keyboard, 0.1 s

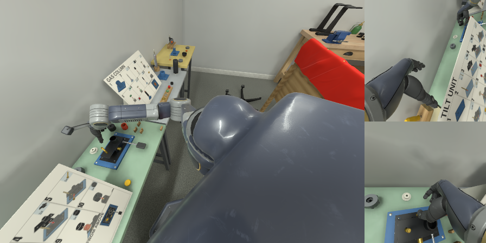R -419 521 328, -17 97 -18, -73 0 69, 23, tips 15 18 124, 16 68 125, 6 44 74, -10 40 65, -22 39 59. L -483 299 -177, 0 100 0, 61 0 -80, 96, tips 15 12 123, 21 -106 124, 4 -106 125, -13 -107 122, -28 -104 102. Base. Head -57 50. Camera 624, 0 77 64, 100 0 0

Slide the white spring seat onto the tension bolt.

R> a17 f10 s5 k1 e3 j1 x9 thumb 1 8 -2 index 1 -10 -3 middle 0 1 -1 ring 0 0 -2 little 0 0 -2
